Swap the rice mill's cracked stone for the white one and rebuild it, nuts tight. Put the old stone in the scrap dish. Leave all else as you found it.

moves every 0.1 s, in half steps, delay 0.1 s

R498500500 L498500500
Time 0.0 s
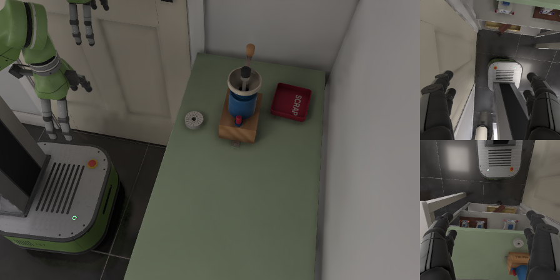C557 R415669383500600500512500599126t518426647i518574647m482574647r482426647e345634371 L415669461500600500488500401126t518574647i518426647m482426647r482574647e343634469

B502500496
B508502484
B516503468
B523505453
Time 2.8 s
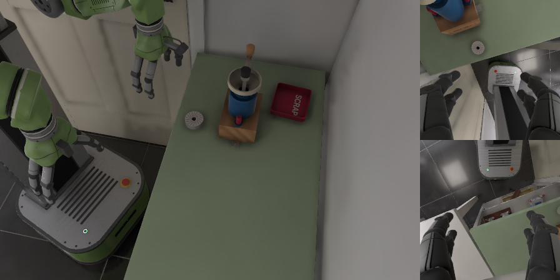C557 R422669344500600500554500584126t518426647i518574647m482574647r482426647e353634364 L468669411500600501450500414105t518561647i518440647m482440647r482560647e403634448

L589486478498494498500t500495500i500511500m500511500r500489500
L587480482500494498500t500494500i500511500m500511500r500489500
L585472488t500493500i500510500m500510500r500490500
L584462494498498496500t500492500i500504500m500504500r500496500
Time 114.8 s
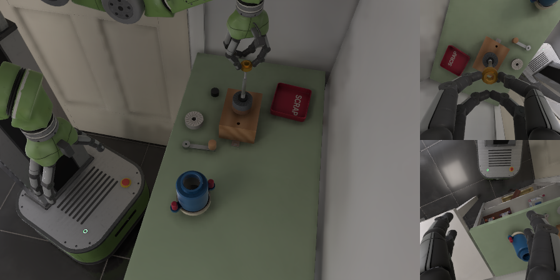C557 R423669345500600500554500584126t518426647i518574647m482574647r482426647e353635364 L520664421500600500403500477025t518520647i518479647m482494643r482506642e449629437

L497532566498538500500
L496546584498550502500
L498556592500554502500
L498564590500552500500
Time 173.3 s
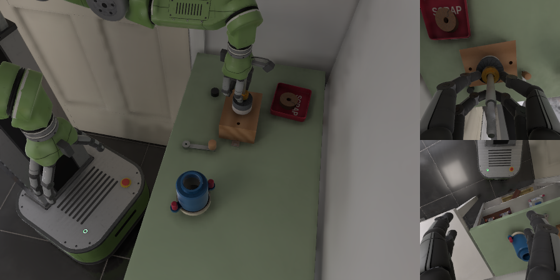C557 R423669345500600500554500584126t518426647i518574647m482574647r482426647e353634364 L516693418502600500469500405031t519523647i518476647m482492642r482509643e441629438

L499498482500390500500t500503500i500498500m500487504r500512503
L503500484500390502500t500499500i500501500m500490503r500509502
L507498486500388500500r500505501
L511498488500388500500t500499500r500503501
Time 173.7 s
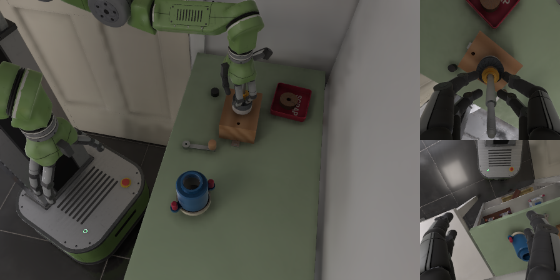C557 R422669345500600500554500584126t518426647i518574647m482574647r482426647e353634364 L517693414501600501549500413039t519527647i518473647m482478646r482522646e442632436

L513498489500390500500m500498500r500502501
L514498493500390500500
L514498497500390500500
L514498501500388500500
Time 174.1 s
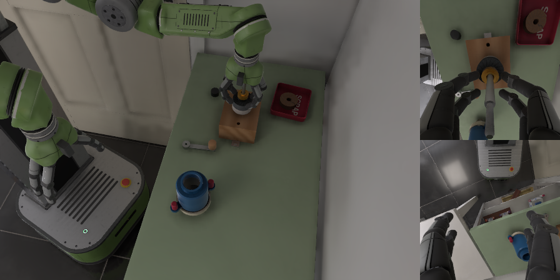C557 R423669345500600500554500584126t518426647i518574647m482574647r482426647e353634364 L520693412500600501597501477037t519526647i518474647m482475646r482525647e446634434

L514498505500390498500
L512498509500390498500
L512498511498390500500
L509498514498388500500
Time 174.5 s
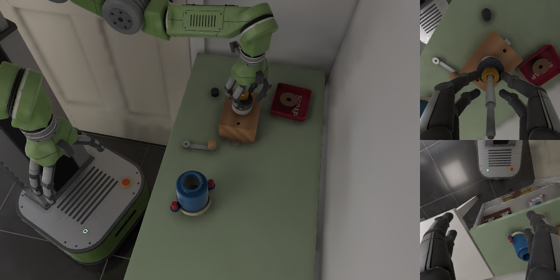C557 R423669345500600500554500584126t518426647i518574647m482574647r482426647e353634364 L523693412499600501583500556037t519526647i518474647m482474646r482526647e450635434

L507498514500388500500
L503498516500390500500
L499498518500390498500
L495498518502388500500
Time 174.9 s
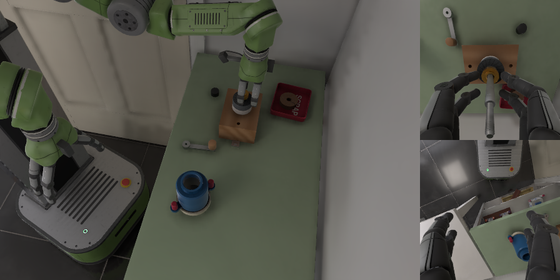C557 R423669345500600500554500584126t518426647i518574647m482574647r482426647e353634364 L525693415499600499515501599037t519526647i518474647m482474646r482526647e451638435

L493498516500388500500
L491498514500390500500
L487500513500390500500
L483498511500390500500
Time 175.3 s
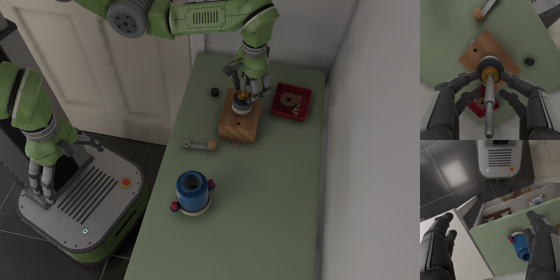C557 R423669345500600500554500584126t518426647i518574647m482574647r482426647e353634364 L524693419500600499437500578037t519526647i518474647m482474646r482526647e450641437

L482498507502390500500
L480498503500390500500
L480500501500392500500
L486498499500412500500
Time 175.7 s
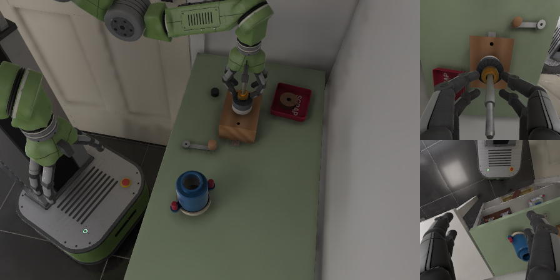C557 R423669345500600500554500584126t518426647i518574647m482574647r482426647e353634364 L521693421500600500400500507037t519526647i518474647m482474646r482526647e447645438

L490498498500436500500
L494498498500466500500
hold
hold
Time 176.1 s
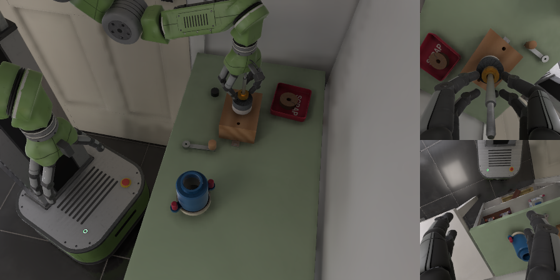C557 R423669345500600500554500584126t518426647i518574647m482574647r482426647e353634364 L519693420500600500409500458037t519526647i518474647m482474646r482526647e445647438

hold
L496498500500498500500t500494500i500506500m500505500r500494500
Lt500488500i500512500m500511500r500488500
Lt500487500i500513500m500512500r500487500
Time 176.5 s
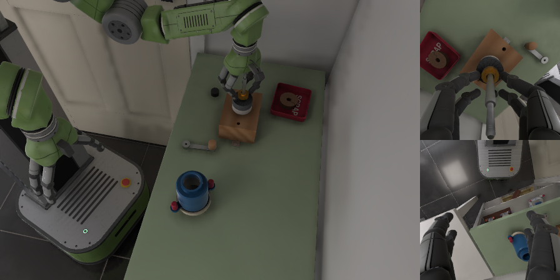C557 R423669345500600500554500584126t518426647i518574647m482574647r482426647e353634364 L519693420500600500410500457030t519523647i518476647m482477646r482523647e445647438

Lt500498499i500502499m500505500r500499499
Lt500495497i500508496m500502498r500497498
Lt500491496i500515494m500506497r500493496
Lt500489495i500518493m500509495r500489495
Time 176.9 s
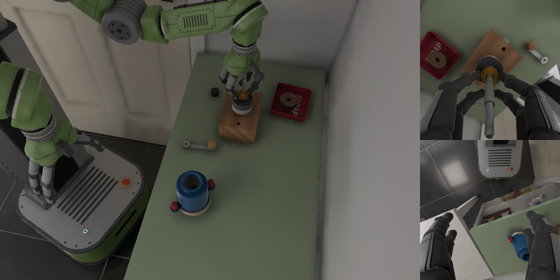C557 R422669345500600500554500584126t518426647i518574647m482574647r482426647e353634364 L519693420500600500410500457026t519520647i518478647m482485645r482515646e445647438

Li500517494
L500498502500512500500t500489496i500516494m500504498r500496498
L504498502500536500500m500501500
L508498502500568500500r500499500
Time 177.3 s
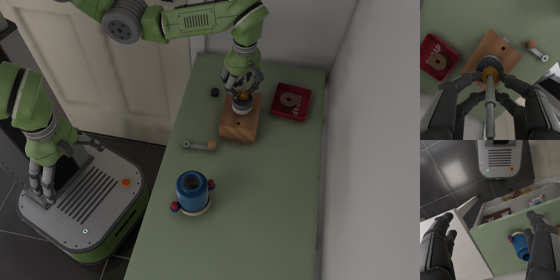C557 R423669345500600500554500584126t518426647i518574647m482574647r482426647e353634364 L519693420500600500407500464025t519520646i518479647m482492642r482506642e446646438

L514498501500596500500
L516498499500614498500
L514498495500620498500
L512498491500620500500
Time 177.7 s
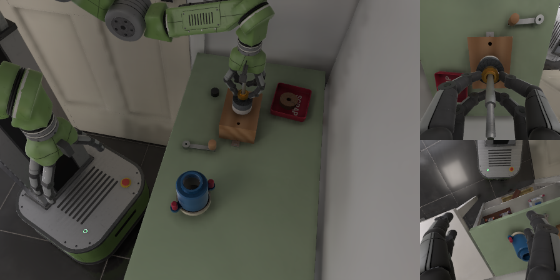C557 R423669345500600500554500584126t518426647i518574647m482574647r482426647e353634364 L522693420500600500406500535025t519520647i518479646m482492642r482507642e448644438

L511498486500620500500
L507498484500620500500
L503496482500620500500
L499498482500620500500
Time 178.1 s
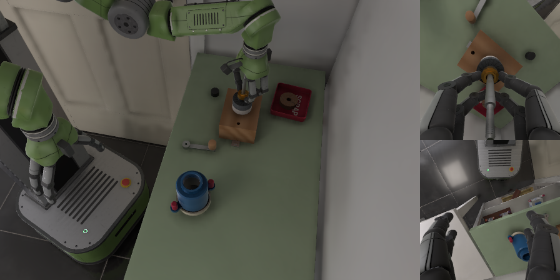C557 R423669345500600500554500584126t518426647i518574647m482574647r482426647e353634364 L525693418500600500469500595025t519520647i518479646m482492642r482506642e451641436

L495498482498622500500
L491498484498620500500
L487498485500620500500
L485498487500620498500
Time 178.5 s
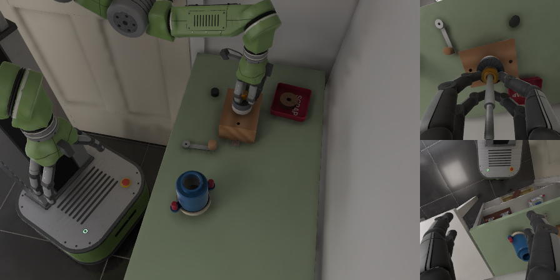C557 R423669345500600500554500584126t518426647i518574647m482574647r482426647e353634364 L525693414500600500555501584025t519520647i518479646m482492642r482506642e451638435

L480498491500620500500
L478498495500620500500
L478498499500620500500
L478498503500620500500
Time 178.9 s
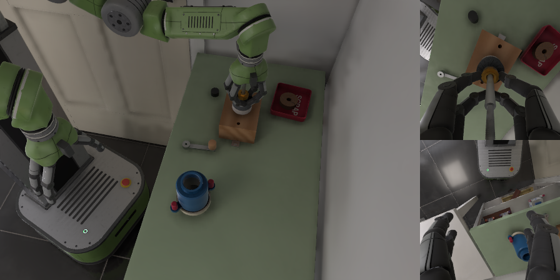C557 R423669345500600500554500584126t518426647i518574647m482574647r482426647e353634364 L521693412500600500600500509025t519520647i518479646m482492642r482506642e448637434

L480498507500620500500
L481498511500620500500
L483498515500620500500
L487498517500620500500
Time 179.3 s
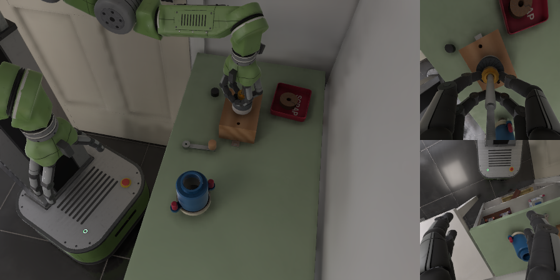C557 R422669345500600500554500584126t518426647i518574647m482574647r482426647e353634364 L518693413500600500570500428025t519521647i518479646m482492642r482506642e444636435

L491498520500620500500
L495498520500620500500
L499498520500620500500
L503498518500606498500
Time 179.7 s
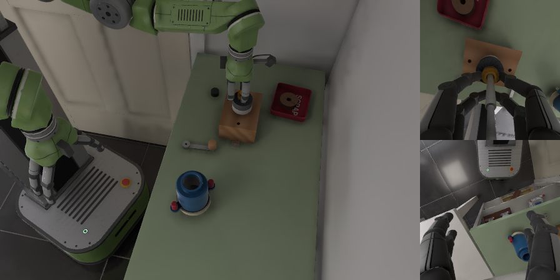C557 R422669344500600500554500584126t518426647i518574647m482574647r482426647e353634364 L516693417500600500488500401025t519521647i518479646m482492642r482506642e442634437

L503498512500582498500
L502498508502552500500t500494498i500508498
Re502502500 Lt499500500i500501500m500501500r500499500e504482500
L498498500500490500500t500501500i500499500m500499500r500501500
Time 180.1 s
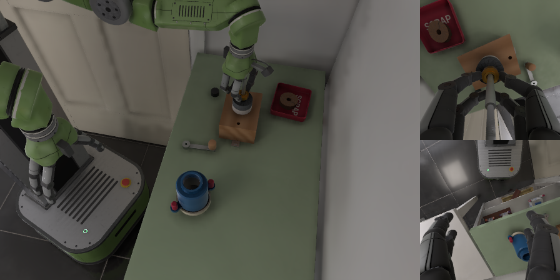C557 R422669345500600500554500584126t518426647i518574647m482574647r482426647e353634364 L517693419500600500439500421026t519521647i518479647m482492642r482506642e442631438

L494498496500462500500t500501500i500498500m500498500r500502500
L492498490500432500500t500502500i500498500m500497500r500503500
L493498486500404498500i500497499m500496500r500504500
L497498484500386498500t500505499i500495499m500489502r500512502
